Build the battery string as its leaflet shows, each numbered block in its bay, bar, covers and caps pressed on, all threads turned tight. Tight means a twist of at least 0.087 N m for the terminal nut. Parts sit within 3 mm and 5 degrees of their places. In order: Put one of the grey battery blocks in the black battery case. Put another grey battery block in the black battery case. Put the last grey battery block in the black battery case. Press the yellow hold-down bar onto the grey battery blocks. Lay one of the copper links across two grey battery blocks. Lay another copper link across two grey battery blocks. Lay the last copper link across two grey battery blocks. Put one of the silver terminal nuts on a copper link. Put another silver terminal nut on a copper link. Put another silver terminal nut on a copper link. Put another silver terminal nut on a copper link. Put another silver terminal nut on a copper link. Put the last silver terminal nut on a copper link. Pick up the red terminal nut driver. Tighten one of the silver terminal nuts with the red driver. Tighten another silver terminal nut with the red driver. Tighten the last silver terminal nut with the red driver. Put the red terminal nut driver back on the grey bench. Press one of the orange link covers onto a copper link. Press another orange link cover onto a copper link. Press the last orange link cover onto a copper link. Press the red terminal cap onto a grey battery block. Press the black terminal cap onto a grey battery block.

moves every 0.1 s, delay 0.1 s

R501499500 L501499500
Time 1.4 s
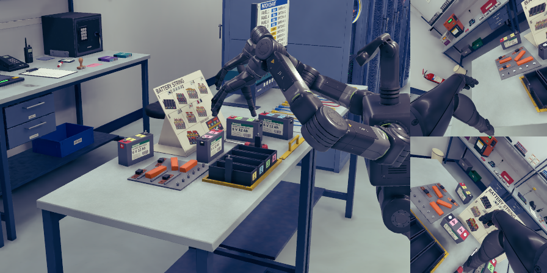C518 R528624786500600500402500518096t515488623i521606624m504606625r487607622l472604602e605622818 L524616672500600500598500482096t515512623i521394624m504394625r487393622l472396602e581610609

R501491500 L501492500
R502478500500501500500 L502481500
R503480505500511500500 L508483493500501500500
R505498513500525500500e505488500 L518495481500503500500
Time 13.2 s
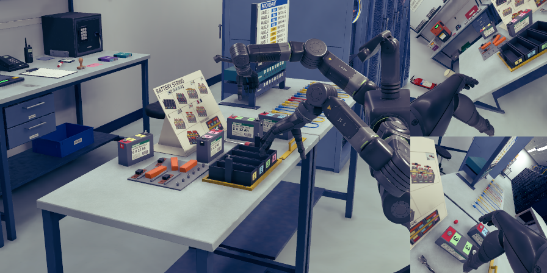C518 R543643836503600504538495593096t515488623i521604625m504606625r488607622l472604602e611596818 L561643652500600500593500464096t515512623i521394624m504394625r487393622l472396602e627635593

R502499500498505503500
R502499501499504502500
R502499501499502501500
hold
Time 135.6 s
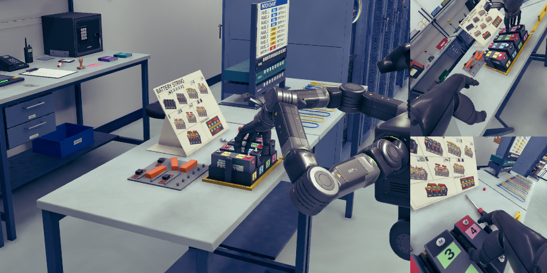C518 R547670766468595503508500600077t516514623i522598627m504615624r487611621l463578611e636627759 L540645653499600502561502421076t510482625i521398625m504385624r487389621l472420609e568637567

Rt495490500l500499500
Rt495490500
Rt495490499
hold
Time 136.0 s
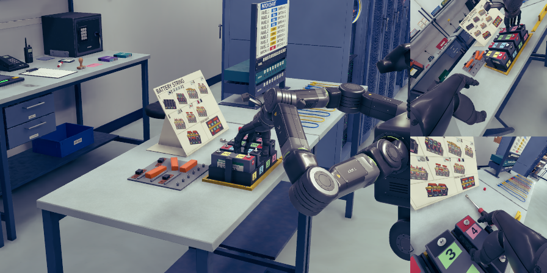C518 R546670766468595502508500600078t511514624i522599626m504615624r487611621l463577611e636627759 L540645653499600502561502421076t510482625i521398625m504385624r487389621l472420609e568637567

R502504494t499490500
R502498495t500489500
R502491495t502489500
R501486495t504490500
R501487495t506490500e497489494
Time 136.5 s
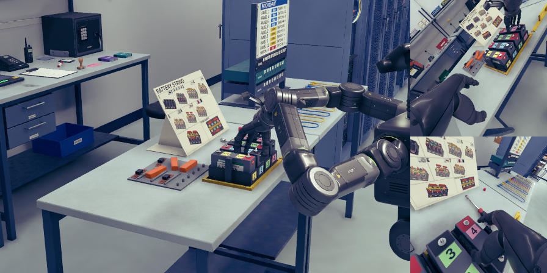C518 R546668765469595502508500600079t509513623i522599626m504615624r487611621l463577611e636626759 L540645653499600502561502421076t510482625i521398625m504385624r487389621l472420609e568637567

R502493497t505493500l501500500e498493496
Rt500498500i499501499l505503499
Rt498500500i499502499l505503499
Rl505503499
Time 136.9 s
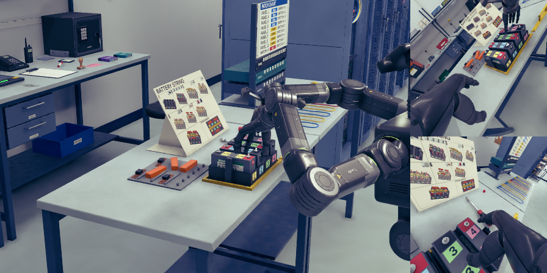C518 R546664764469595502508500600088t515504623i522599626m504615624r487611621l465578611e636623758 L540645653499600502561502421076t510482625i521398625m504385624r487389621l472420609e568637567

Rl504502499
Rt499500500
R502492500l502501499
R502480501
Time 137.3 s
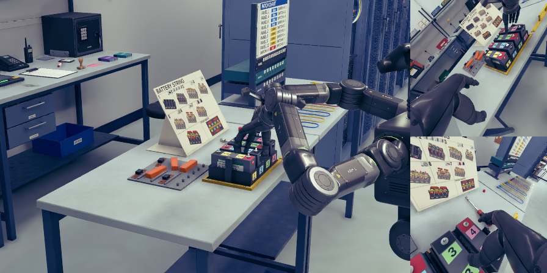C518 R546665764469595502508500600089t512504623i521601625m504615624r487611621l471581610e636624758 L540645653499600502561502421076t510482625i521398625m504385624r487389621l472420609e568637567

R509473508500495498500
R522478520500485496500
R535489533500476494500
R542501540501472493500e552500546
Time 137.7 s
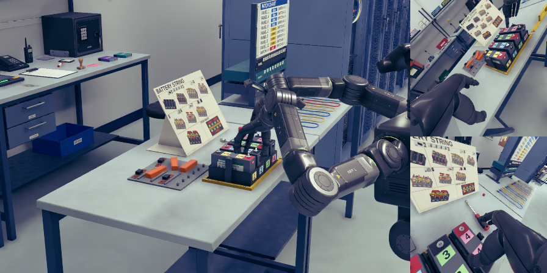C518 R550656768472596499498500600089t512504623i521601625m504615624r487611621l472581609e641620763 L540645653499600502561502421076t510482625i521398625m504385624r487389621l472420609e568636567

R544511542502469492500e558505543
R544517541503469492500
R544520540503469492500
R543520539504469493500
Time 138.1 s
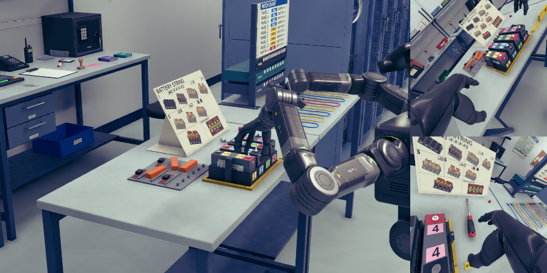C518 R568660785485599493456500590089t512504623i521601625m504615624r487611621l472581609e664622781 L540645653499600502561502421076t510482625i521398625m504385624r487389621l472420609e568637567

R544520539505469494500
R543520538506470495500e549514513
R538517534506474496500e542510508
R528512525505481497500
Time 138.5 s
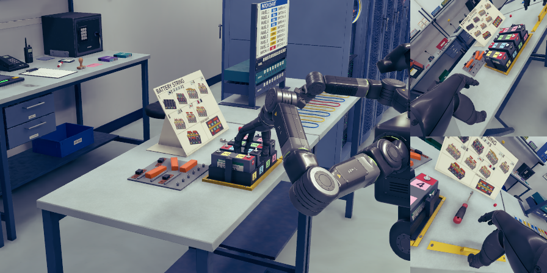C518 R586669801497600496422500562089t512504623i521601625m504615624r487611621l472581609e686629789 L540645653499600502561502421076t510482625i521398625m504385624r487389621l472420609e568637567

R517507515503488498500
R508503506
hold
hold
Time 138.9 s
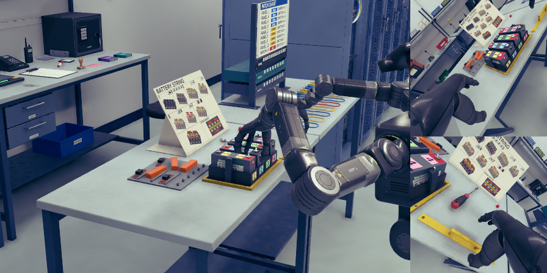C518 R595673808501600500411500546089t512504623i521601625m504615624r487611621l472581609e694632790 L540645653499600502561502421076t510482625i521398625m504385624r487389621l472420609e568636567

hold
hold
hold
R500499500
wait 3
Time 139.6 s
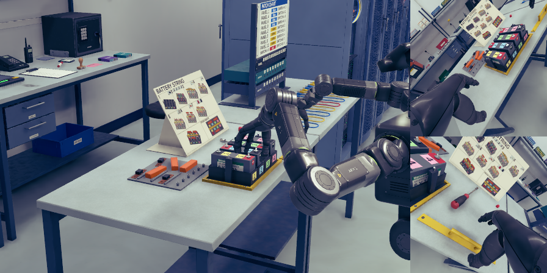C518 R594673808501600500411501546089t512504623i521601625m504615624r487611621l472581609e694632790 L540645653499600502561502421076t510482625i521398625m504385624r487389621l472420609e568636567

Rt503489502i502502500m502488502r501453495l505468489
Rt503487501i502504499m502491501r503429464l508455464
Rt503488500i502504499m502494501r503440447l505467454
Rt501493498l502490467
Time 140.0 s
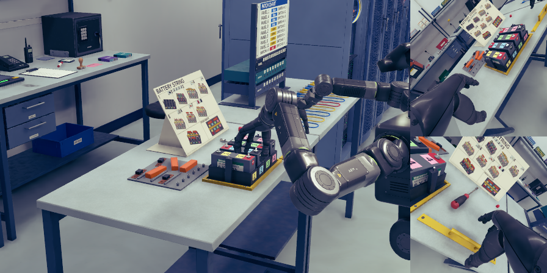C518 R594673808501600500411501546096t514492624i523603625m506606625r488549601l479541586e694632790 L540645653499600502561502421076t510482625i521398625m504385624r487389621l472420609e568636567

Rl499501486
Rr500500494l500500495
Rr500501496l500500496
Rl500500498
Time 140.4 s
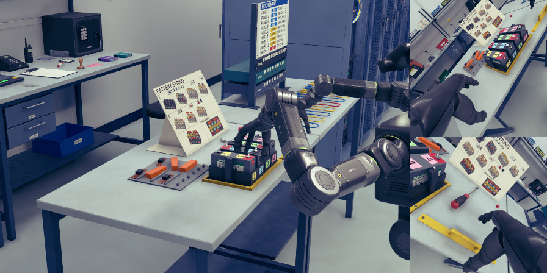C518 R594673808501600500411501546096t515488623i524605624m506606625r490539569l479539561e694632790 L540645653499600502561502421076t510482625i521398625m504385624r487389621l472420609e568636567

hold
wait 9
R501500500t500509502i500497501m500497500
R501501500t500515502i500491501m500491500
R501502499t500517501i500489501m500488500
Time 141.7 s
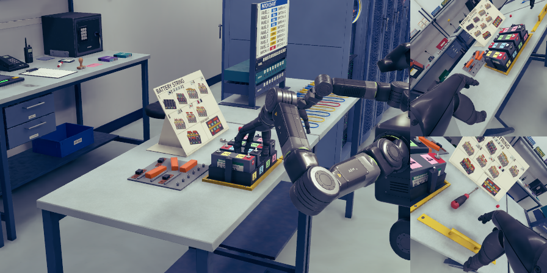C518 R594674808501600500411501546096t515492624i524604625m506605625r490540567l479539560e694632790 L540645653499600502561502421076t510482625i521398625m504385624r487389621l472420609e568636567

Rt500512500i500489500m500488500
R501501499500499501500t500511500i500490500m500488500
R501501499t500512500i500489500m500488500
R501501499t500516500i500489500m500488500
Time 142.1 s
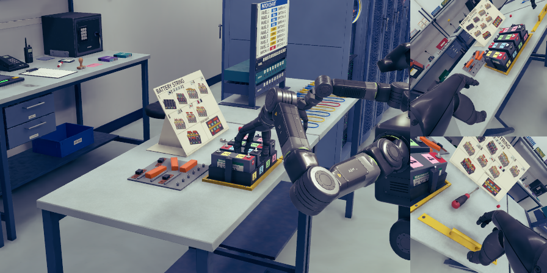C518 R594675808500600500411500545065t515509624i523589626m506589625r490540567l479539560e694632790 L540645653499600502561502421076t510482625i521398625m504385624r487389621l472420609e568636567

R501501499i500490500m500488500
R501501499t500509500i500489500m500488500
R501501499t500501500i500488500m500489500
R501501500t500502500i500494500m500495500
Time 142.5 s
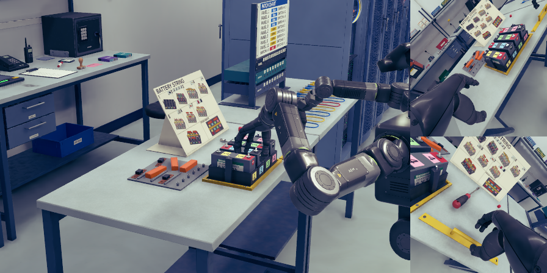C518 R594675808500600500411500545036t515523625i524575626m506573626r490540567l479539560e694633790 L540645653499600502561502421076t510482625i521398625m504385624r487389621l472420609e568636567

R501502500t500502499i500498499m500498499r500500499
Rt501514497i499494498m500494498r500500497l500500498
R501501499t500501500i500498500m500499500r500500499l501500500
R501501499t501507498i500495499m500496499r500500499l501500499
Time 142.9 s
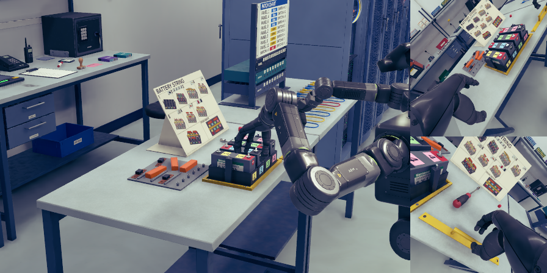C518 R594676808500600500411500545022t515530623i523567624m506567624r490540565l478539559e694633790 L540645653499600502561502421076t510482625i521398625m504385624r487389621l472420609e568636567

R501501499t500494501i501502501m500502501r500500501l500500501
R501501499t500496501r500500501
R501502499
R501505499
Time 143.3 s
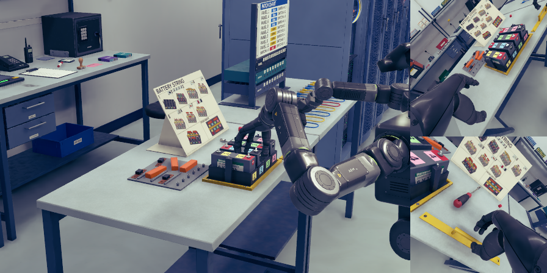C518 R594677807500600500411500545026t515527624i524568625m506568625r490540566l478539560e695634790 L540645653499600502561502421076t510482625i521398625m504385624r487389621l472420609e568636567

R501509499
R501513500
R501513500
R501508500
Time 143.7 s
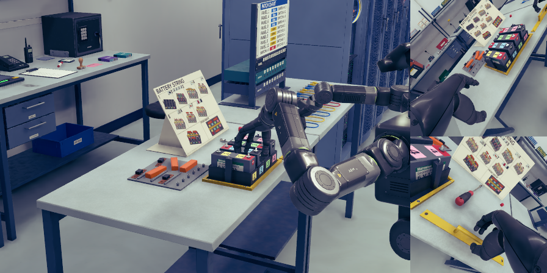C518 R594682807500600500411500545028t515526624i524568626m506568625r490540566l478539560e695635790 L540645653499600502561502421076t510482625i521398625m504385624r487389621l472420609e568636567

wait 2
R501499500
Rt500503500i500497500m500497500
R501499500499499500500t500505500i500494500m500495500
Rt500505500m500495500
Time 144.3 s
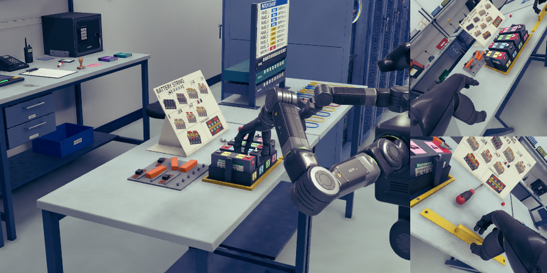C518 R594683807500600500411500545027t515526624i524568626m506568625r490540566l478539560e695636790 L540645653499600502561502421076t510482625i521398625m504385624r487389621l472420609e568636567

Rt500504500i500494500m500495500
Rt500504500i500494500m500495500
Rt500504500i500494500m500495500
Rt500504500m500495500
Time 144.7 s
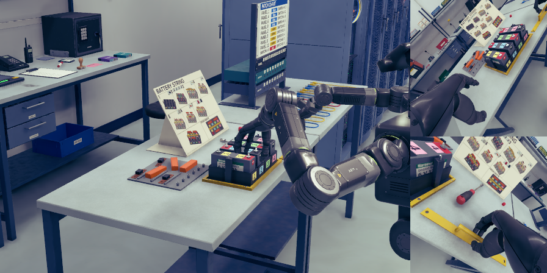C518 R594683807500600499411500545014t515532624i524560626m506561625r490540566l478539560e695637790 L540645653499600502561502421076t510482625i521398625m504385624r487389621l472420609e568636567

Rt500504500i500500499m500495500
Rt500501500i499498500m500499500
Rt501511496i498493497m500495497r500500499l501500499
Rt502521492i497487496m499491495r500500497l501500497
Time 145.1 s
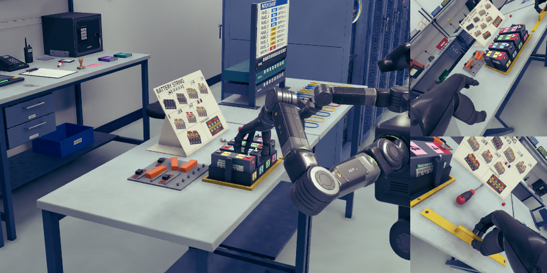C518 R594683807500600499411500545009t515534625i524559626m506558626r490540566l478539560e695636790 L540645653499600502561502421076t510482625i521398625m504385624r487389621l472420609e568636567

Rt503528488i497485494m499487493
Rt503526488r500500497l501500497
Rt503526488i498485494m499487493r500500497l501500498
R501498500t503526489l500500498
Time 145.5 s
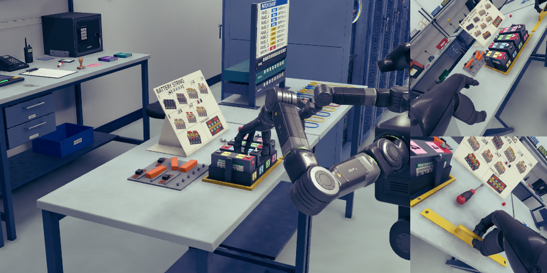C518 R594684807500600499411500545006t515536624i523557626m506557625r490540563l479539557e695637790 L540645653499600502561502421076t510482625i521398625m504385624r487389621l472420609e568636567

Rr500500497l500500498
hold
Rr500501497l500501498
hold
